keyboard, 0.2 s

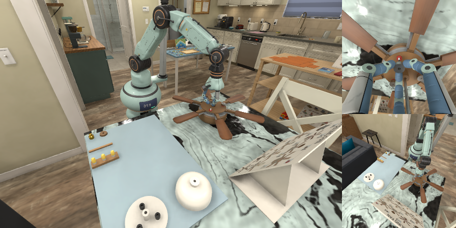R 227 435 742, 1 100 0, -23 0 97, 20, tips 0 -18 146, 16 9 146, -16 9 146. Base. Camera 574, 0 57 82, 100 0 0

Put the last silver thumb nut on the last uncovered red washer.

> f12 x15
